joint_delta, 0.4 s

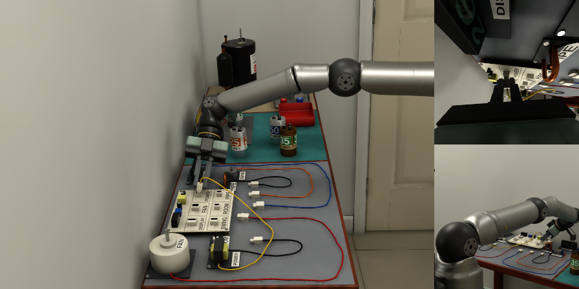R joints 7 80 3 29 48 73 62, 803 85 46, 15 73 -67, -98 0 -22, 13. Torso joints 476. Camera 590 1291 700, 12 -91 -41, -99 -9 -8

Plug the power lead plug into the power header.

R495527500471498500506487
